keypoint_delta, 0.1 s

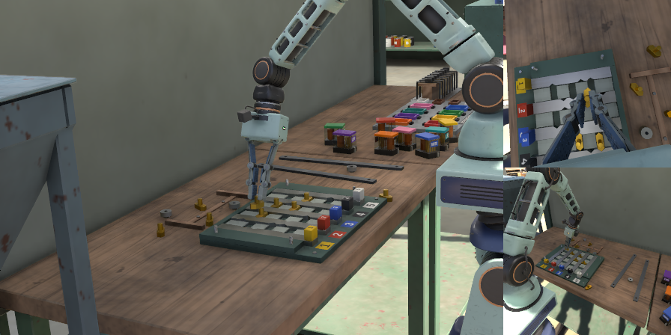R -22 562 1702, -17 93 -32, -91 -3 41, 12. Base. Camera 1539, -2 28 96, 100 6 0

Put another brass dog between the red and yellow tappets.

R514511474500497499519498485
